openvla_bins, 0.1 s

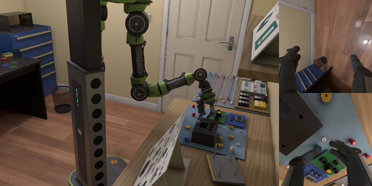R 377 124 1465, 2 86 50, -58 -40 71, 20, tips 0 -19 146, 12 18 146, -12 18 146. L -443 -99 2277, 16 41 90, -28 89 -36, 126, tips 0 75 145, 12 -74 147, -12 -74 147. Base. Camera 1620, 3 -91 -41

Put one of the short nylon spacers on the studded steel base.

128 129 129 128 128 128 39 128 128 128 128 128 128 128 128 128 128 128 128 128 128 128 255 128 128 128 128 128 128 128 128 128 128 128 128
